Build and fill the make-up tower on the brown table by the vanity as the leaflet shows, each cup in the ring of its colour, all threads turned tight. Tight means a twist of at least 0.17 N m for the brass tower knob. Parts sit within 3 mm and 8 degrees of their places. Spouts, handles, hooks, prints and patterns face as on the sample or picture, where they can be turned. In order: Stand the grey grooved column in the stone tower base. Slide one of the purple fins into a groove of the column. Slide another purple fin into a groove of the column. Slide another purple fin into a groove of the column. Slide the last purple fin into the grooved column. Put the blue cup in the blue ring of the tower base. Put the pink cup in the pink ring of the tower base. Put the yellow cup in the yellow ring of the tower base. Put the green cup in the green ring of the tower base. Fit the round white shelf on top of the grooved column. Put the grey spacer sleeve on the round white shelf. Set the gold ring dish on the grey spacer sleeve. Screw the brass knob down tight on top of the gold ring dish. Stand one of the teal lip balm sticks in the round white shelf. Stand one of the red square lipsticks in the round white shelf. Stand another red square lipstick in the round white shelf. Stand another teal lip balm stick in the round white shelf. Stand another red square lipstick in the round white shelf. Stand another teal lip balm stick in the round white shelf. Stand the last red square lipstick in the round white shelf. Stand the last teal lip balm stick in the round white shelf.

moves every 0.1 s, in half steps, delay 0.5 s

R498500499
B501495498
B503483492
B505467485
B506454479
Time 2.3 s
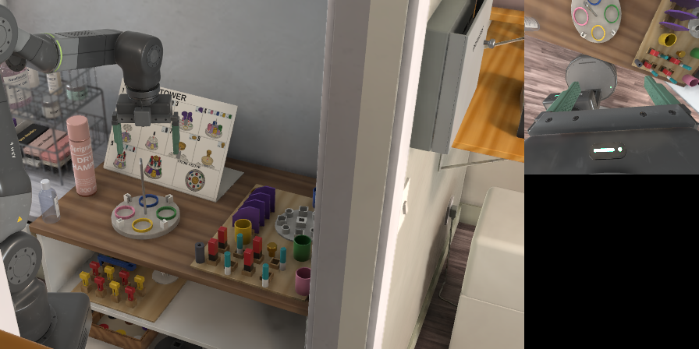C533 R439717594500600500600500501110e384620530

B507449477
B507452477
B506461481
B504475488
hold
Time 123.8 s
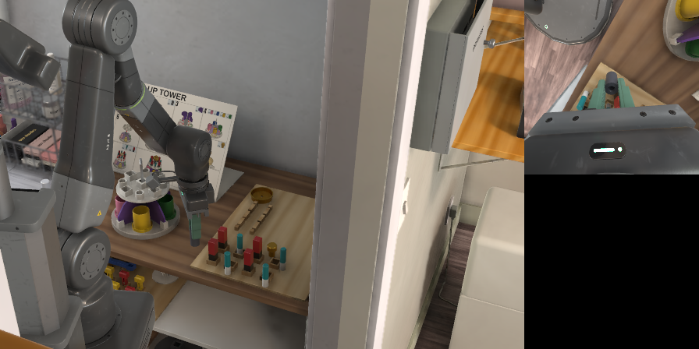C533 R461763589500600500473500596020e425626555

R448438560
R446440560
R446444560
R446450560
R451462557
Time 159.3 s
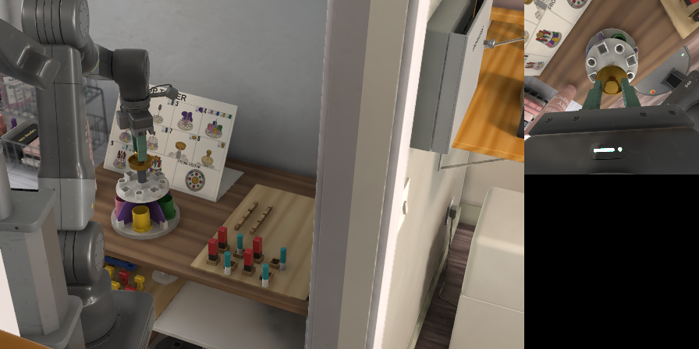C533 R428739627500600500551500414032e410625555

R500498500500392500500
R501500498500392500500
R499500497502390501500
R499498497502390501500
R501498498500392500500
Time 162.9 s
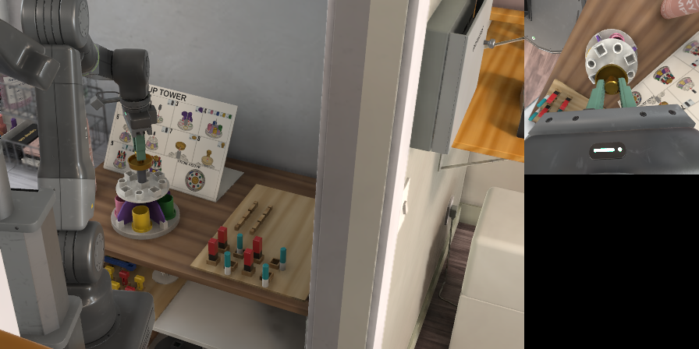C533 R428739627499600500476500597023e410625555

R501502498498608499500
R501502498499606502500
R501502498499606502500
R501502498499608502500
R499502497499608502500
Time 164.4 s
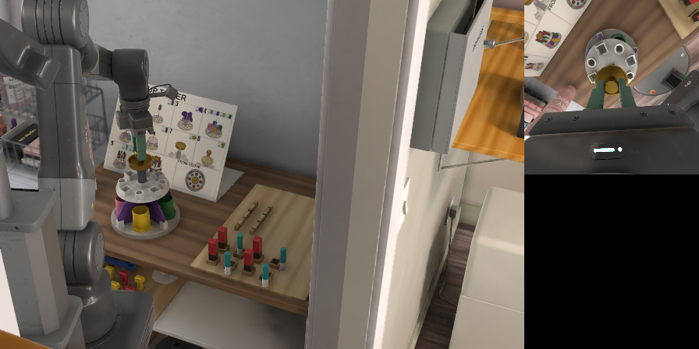C533 R428739627500600500522500402023e410625555

R500500500500606500500
R500500500500598500500
R500500500500562500500
hold
hold
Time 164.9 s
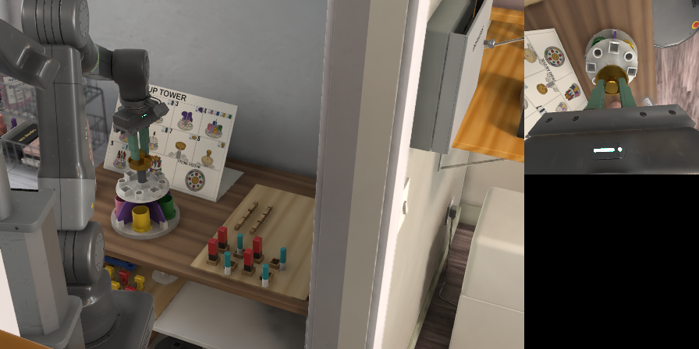C533 R428739627500600500428500431023e410625555

hold
R500500500500500500510
R500500500500500500508
hold
hold
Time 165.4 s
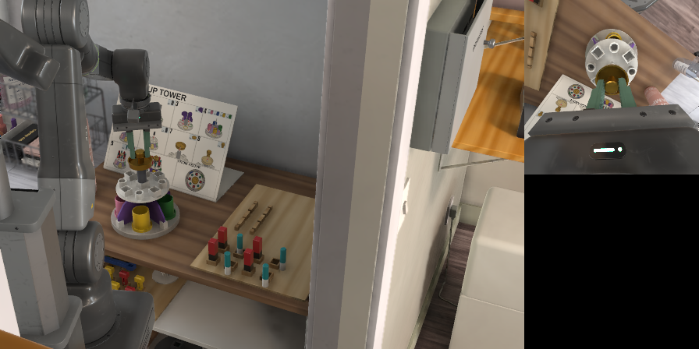C533 R428739627500600500402500482023e410625555

hold
R499498497
R499498497500476500500
R501498498500430500500
R501500498500400500500
R501500498500392500500
R499498497502392501500
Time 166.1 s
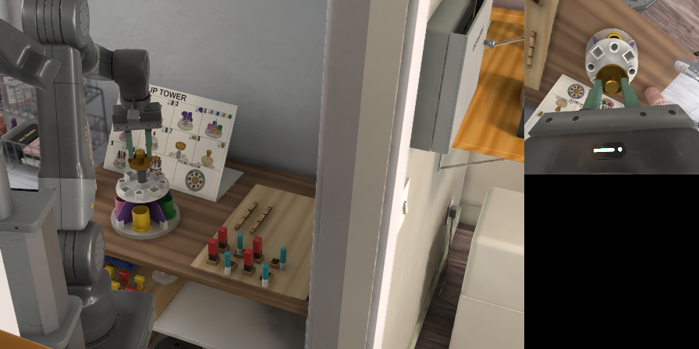C533 R428739627500600500402500482031e410625555

R499498497502392501500
R501500498500392500500
R500500500500392500500
R500500500500392500500
R501498498500390500500
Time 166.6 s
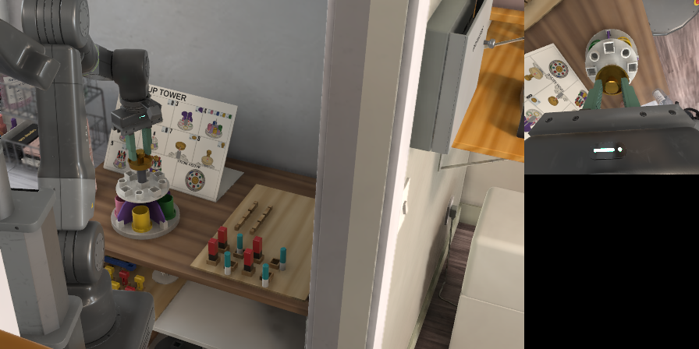C533 R428739627500600500442500418031e410625555

R501498498500390500500
R501498498500392500500
R499500497500392500500
R498500499500392500500
R500500500500392500500
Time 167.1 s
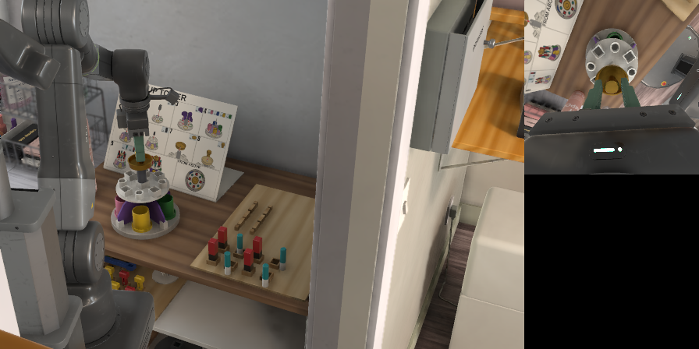C533 R428739627500600500531500405031e410625555

R501498498500390500500
R501498498500390500500
R499498497500392500500
R499500497500392500500
R501500498502392501500
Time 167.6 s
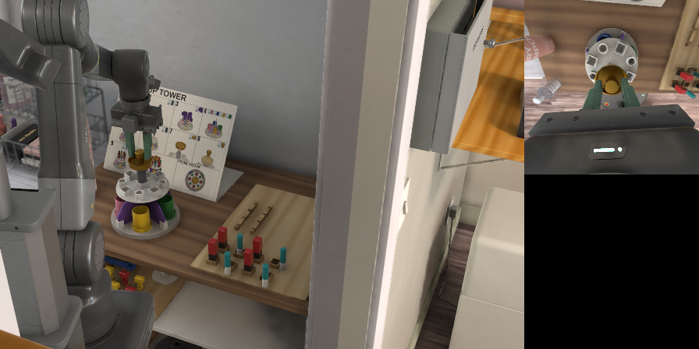C533 R428739627500600500600500490031e410625555

R500500500502392501500
R500498500500390500500
R501498498500390500500
R501500498500392500500
R499500497500392500500
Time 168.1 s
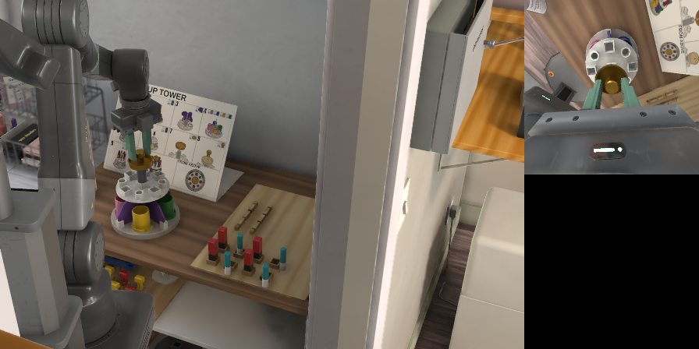C533 R428739627500600500558500581031e410625555

R498498499500392500500
R501498498502392501500
R501498498502390501500
R501500498500416500500
R500500500500462500500
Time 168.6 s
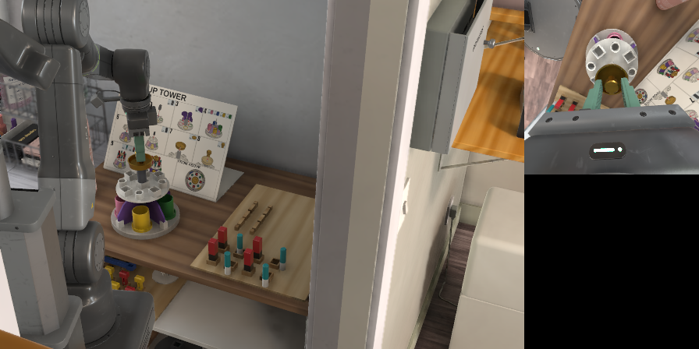C533 R428739627500600500468500595031e410625555

hold
hold
R499498497500500500484
hold
hold
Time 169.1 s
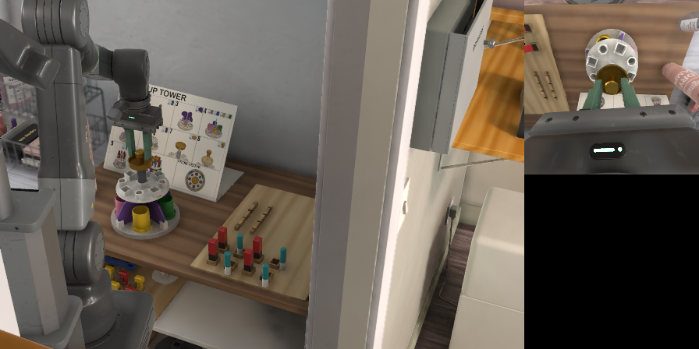C533 R428739627500600500403500525031e410625555

hold
hold
hold
R501504498500508500500
R501512498500524500490
R501516498500550500500
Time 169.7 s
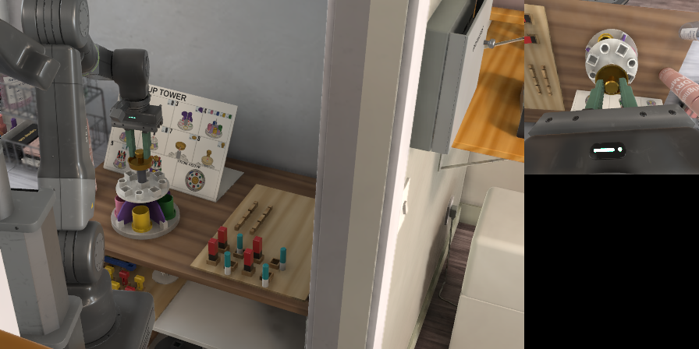C533 R428739627500600500403500524023e410625555

R501518498500580500500
R501518498500600500500
R501518498500606500500
R501518498500608500500
R501518498500608500500
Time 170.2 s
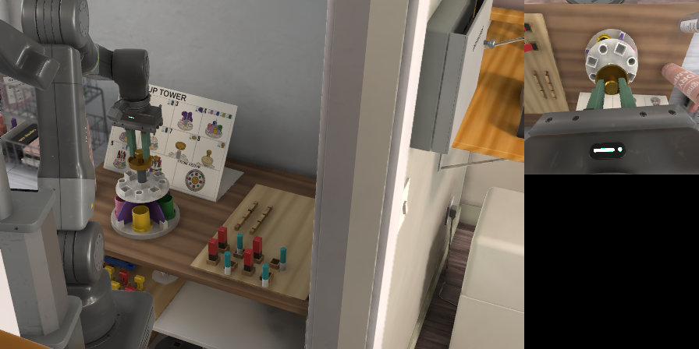C533 R428739627500600500407500536023e410625555

R501518498500608500500
R501518498500608500500
R501516498498608499500
R501516498498608499500
R501516498498608499500
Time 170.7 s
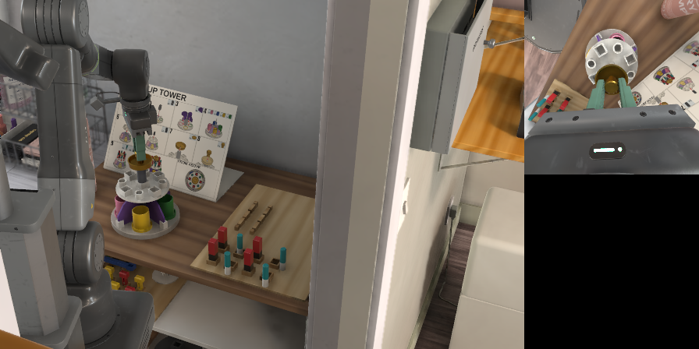C533 R428739627500600500486500599023e410625555

R501516498498606499500
R501516498498606499500
R501516498500608500500
R501516498499608502500
R501516498499608502500
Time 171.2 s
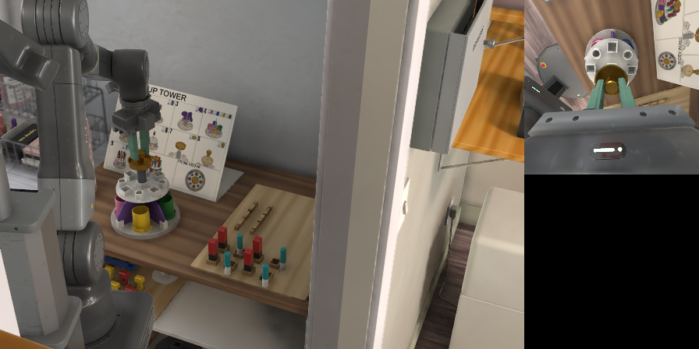C533 R428739627500600500577500564023e410625555

R501516498499608502500
R501516498499608502500
R501516498499608502500
R501516498499608502500
R501516498499608502500
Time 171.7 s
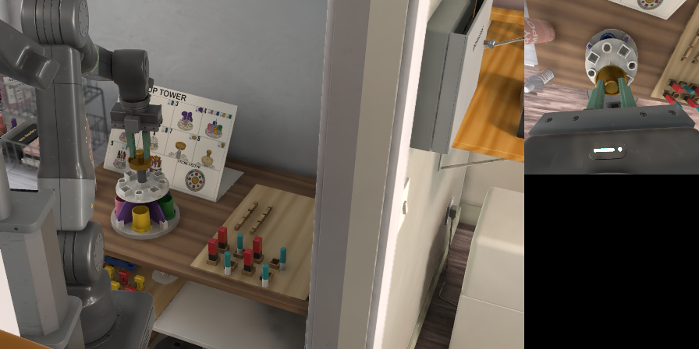C533 R428739627500600500595500468023e410625555

R501516498499606502500
R501516498499606502500
R501516498499608502500
R501516498500608500500
R501516498500608500500
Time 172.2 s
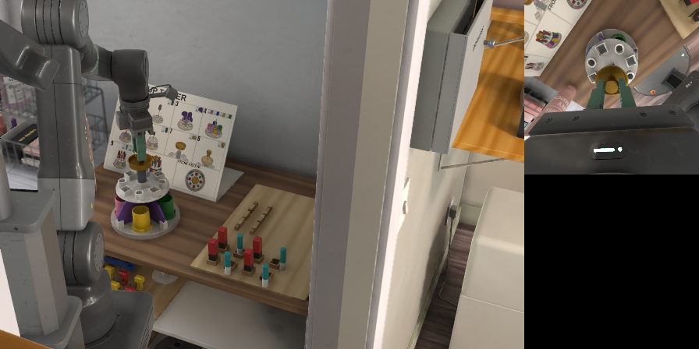C533 R428739627500600500531500405023e410625555

R501516498500608500500
R501516498500608500500
R501516498500584500500
R501516498500540500500
hold
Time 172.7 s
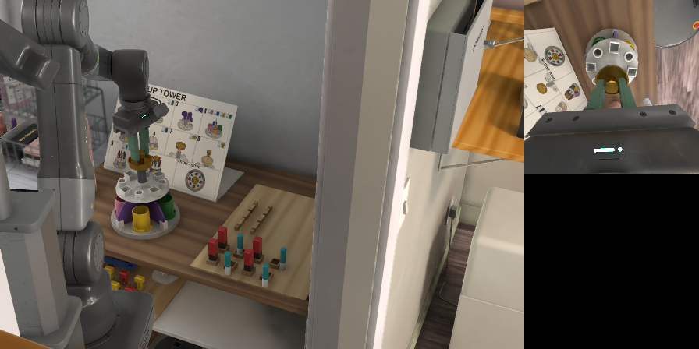C533 R428739627500600500436500423023e410625555

hold
R501508498
R501500498500500500510
R501500498500500500509
hold
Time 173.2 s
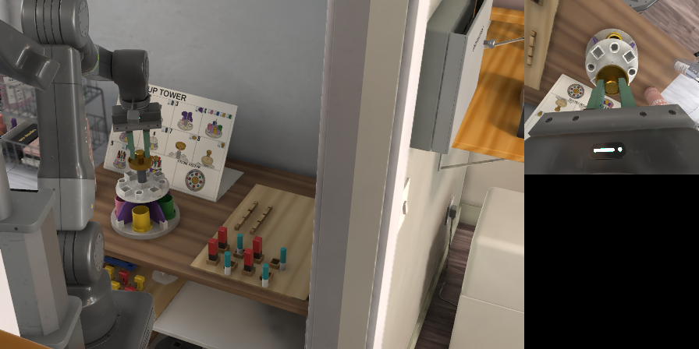C533 R428739627500600500402500481023e410625555

hold
R500498500500492500500
R498498499500454500500
R499500497500414500500
R501500498500396500500
R501500498500392500500
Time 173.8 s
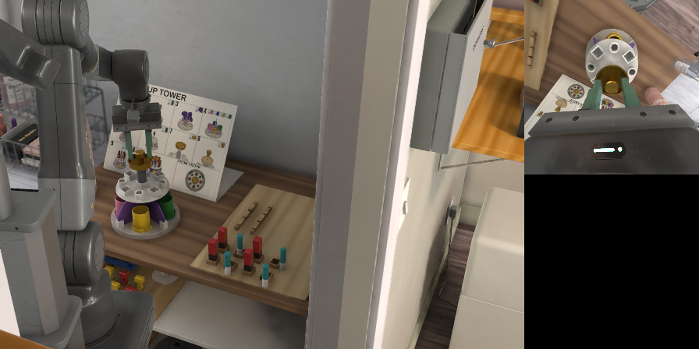C533 R428739627500600500402500481032e410625555

R501500498500390500500
R500498500499390502500
R500498500499392502500
R501500498500392500500
R499500497502392501500
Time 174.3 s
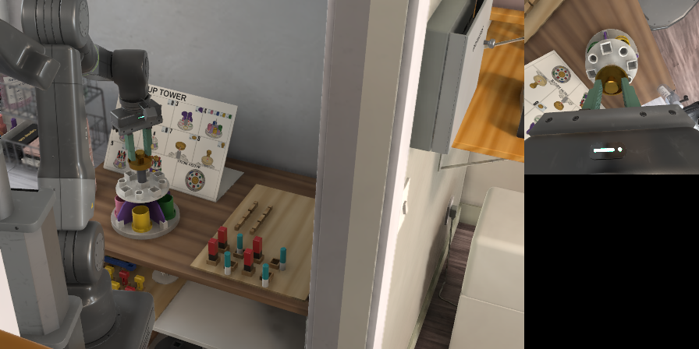C533 R428739627500600500434500425032e410625555

R499500497502392501500
R501500498500390500500
R500500500500390500500
R500500500500392500500
R501498498500392500500
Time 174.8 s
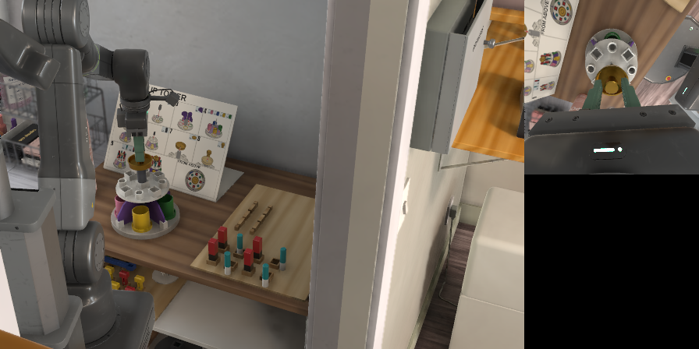C533 R428739627500600500522500402032e410625555

R499498497500392500500
R499500497500392500500
R501500498500390500500
R500500500502390501500
R500498500502392501500
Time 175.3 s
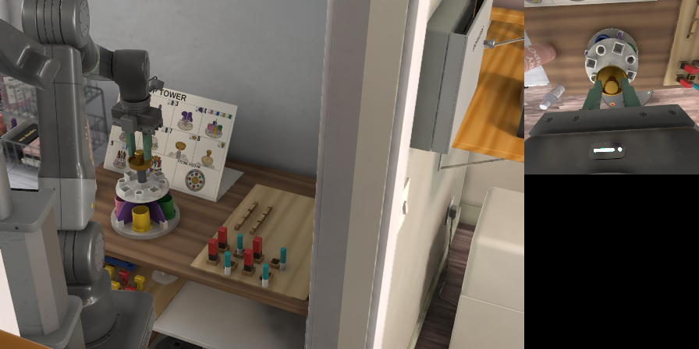C533 R428739627500600500595500470032e410625555

R501498498500392500500
R501500498500392500500
R499500497500392500500
R499498497500390500500
R500498500502390501500
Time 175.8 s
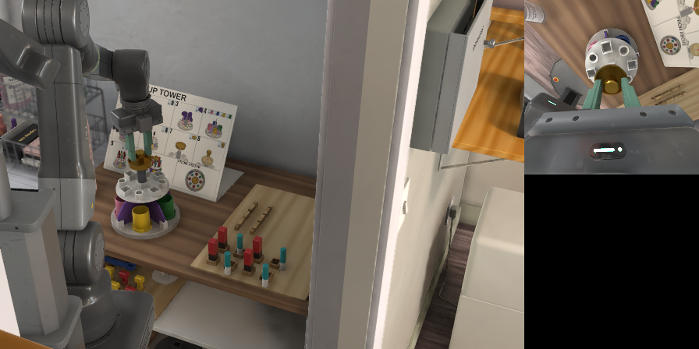C533 R428739627499600500566500575032e410625555

R500500500502392501500
R501500498500392500500
R499500497500392500500
R499498497502400501500
R501498498502438501500
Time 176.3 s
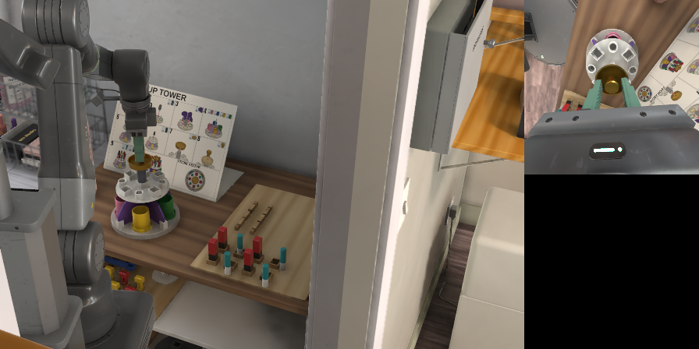C533 R428739627500600499478501598032e410625555

R501500498500478500500
R500500500
R500498500500500500483
hold
hold
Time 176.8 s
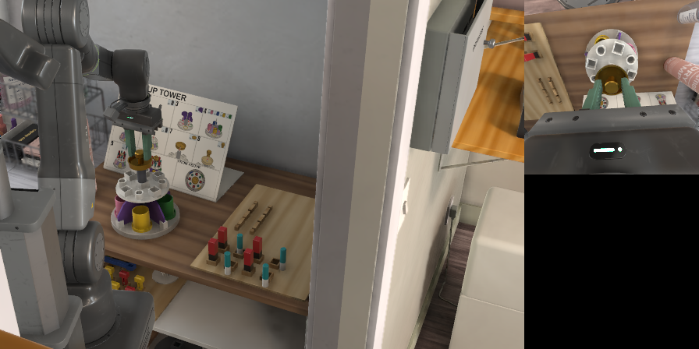C533 R428739627500600500406500533032e410625555

hold
hold
hold
R499502497500504500500
R499508497500516500500
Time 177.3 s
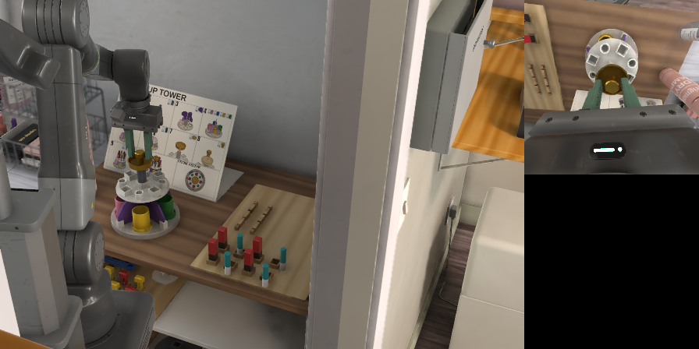C533 R428739627500600500403500523032e410625555

R499516497500534500500
R499518497500562500500
R499518497500588500500
R499518497500600500500
R499518497500602500500
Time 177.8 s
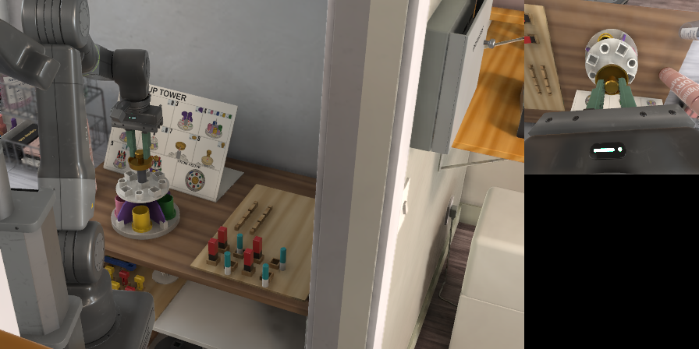C533 R428739627500600500403500526023e410625555

R499518497498602499500
R499518497498602499500
R499518497500602500500
R499518497499594502500
R499518497497558501500
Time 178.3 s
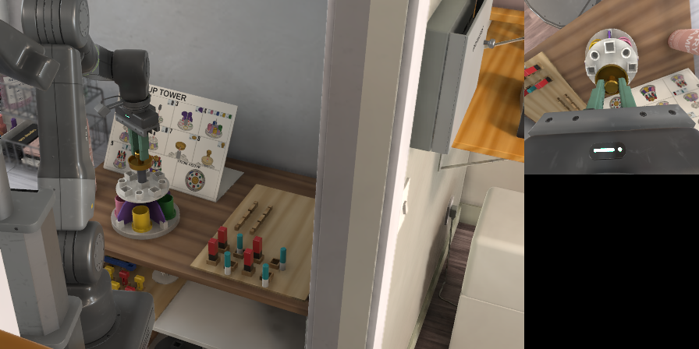C533 R428739627500600500437500578023e410625555

hold
R499518497498504499500
hold
hold
R499518497499526502500
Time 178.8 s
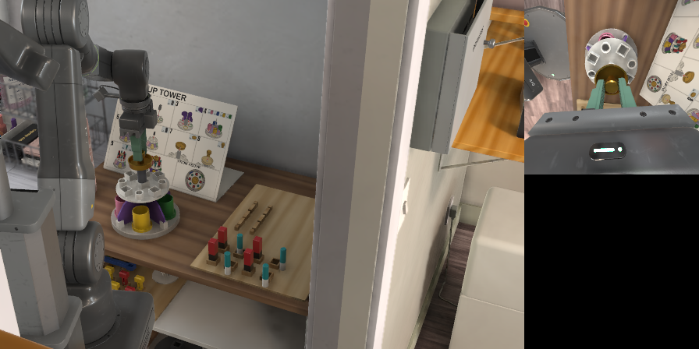C533 R428739627500600501530499595023e410625555

R499518497499552502500
R499516497498560499500
R499516497498558499500
R499516497499536502500
hold
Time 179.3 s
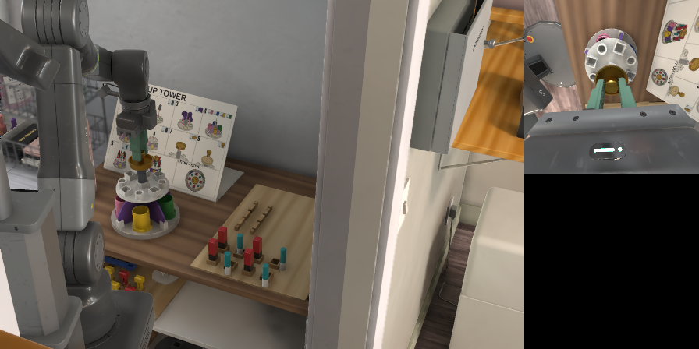C533 R428739627500600500534500594023e410625555

hold
R499516497497526501500
R499516497497552501500
R499516497498560499500
R499516497498556499500
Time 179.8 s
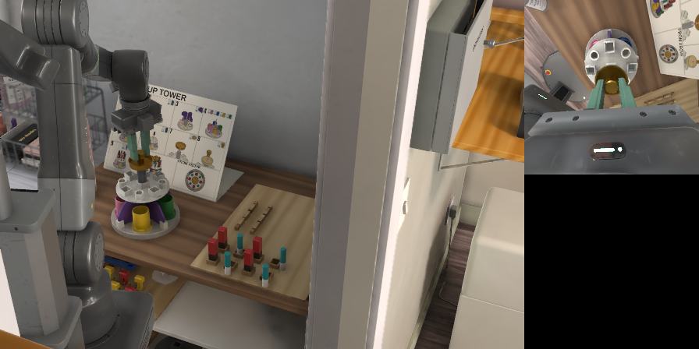C533 R428739627500600501572500569023e410625555

R499516497499536502500
hold
hold
R501516498498536499500
R499516497498564499500
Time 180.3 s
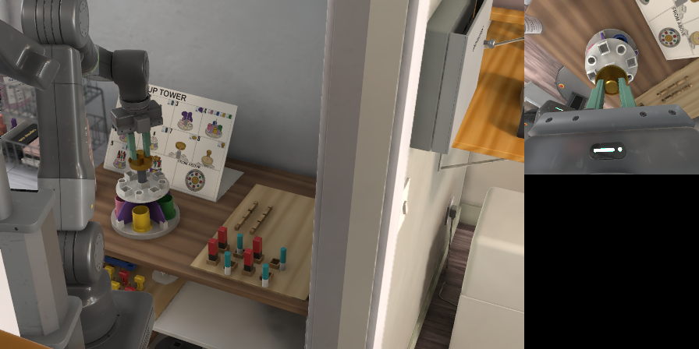C533 R428739627500600500592500540023e410625555

R499516497497546501500
R501516498499518502500
R501514498
hold
R501514498498504499490
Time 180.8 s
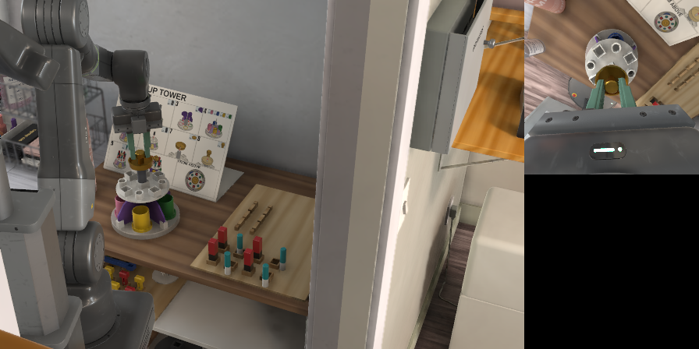C533 R428740627500600501598500521024e410625555

R501508498
R501500498498502499510
hold
R501500498500502500500
hold
hold
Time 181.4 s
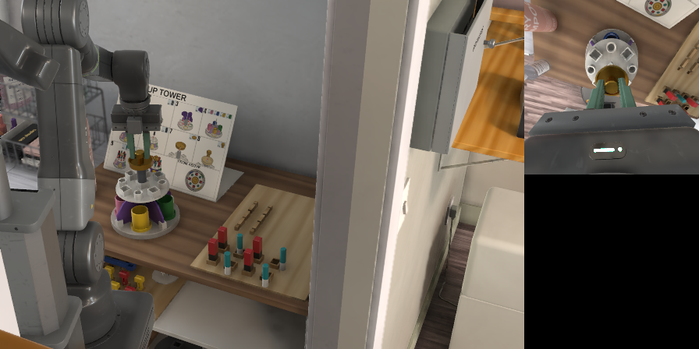C533 R428740627500600500600500501023e410625555

hold
hold
hold
R499486497
R501472498
